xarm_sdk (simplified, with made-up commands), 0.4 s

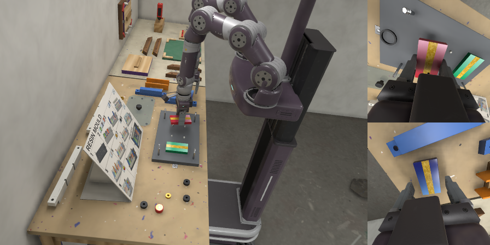R 319 -320 42, 0 0 -100, 99 -12 0, 78. L 354 23 85, 0 1 -100, -22 98 1, 55. Base. Camera 373 1103 922, -3 -78 -62, -99 -5 11
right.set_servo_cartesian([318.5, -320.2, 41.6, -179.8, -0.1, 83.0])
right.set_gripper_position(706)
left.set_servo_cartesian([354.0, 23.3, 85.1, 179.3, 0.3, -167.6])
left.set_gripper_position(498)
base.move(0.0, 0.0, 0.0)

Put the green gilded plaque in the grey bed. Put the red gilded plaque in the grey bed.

right.set_servo_cartesian([319.2, -319.3, 40.0, -180.0, 0.1, 82.9])
left.set_servo_cartesian([352.8, 1.5, 53.8, 179.8, 0.3, -179.7])
left.set_gripper_position(408)
base.move(-0.1, 0.0, 0.0)
